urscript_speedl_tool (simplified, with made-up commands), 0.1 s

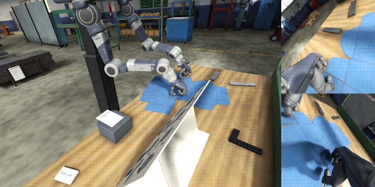R 196 514 765, -7 100 0, 100 7 1, 16, tips 17 25 106, 17 68 107, 6 43 74, -10 40 66, -22 39 60. L 298 516 1009, -9 99 -4, -88 -10 -46, 21, tips 17 -24 107, 16 -76 110, 6 -44 74, -10 -40 66, -21 -39 60. Base. Camera 521, -4 53 85, 100 8 0

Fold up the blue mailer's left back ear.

right: speedl(in_tool([0.000, 0.000, 0.000, 0.00, 0.00, 0.00]), a=5)
right: rq_move(196)
right: set_thumb([0.000, 0.000, 0.000])
right: set_index([0.000, 0.000, 0.000])
right: set_middle([0.000, 0.000, 0.000])
right: set_ring([0.000, 0.000, 0.000])
right: set_little([0.000, 0.000, 0.000])
left: speedl(in_tool([0.000, 0.020, -0.051, 0.00, 0.00, 0.00]), a=5)
left: rq_move(241)
left: set_thumb([0.000, 0.000, 0.000])
left: set_index([0.000, 0.000, 0.000])
left: set_middle([0.000, 0.000, 0.000])
left: set_ring([0.000, 0.000, 0.000])
left: set_little([0.000, 0.000, 0.000])
set_base([0.000, 0.000, 0.00])
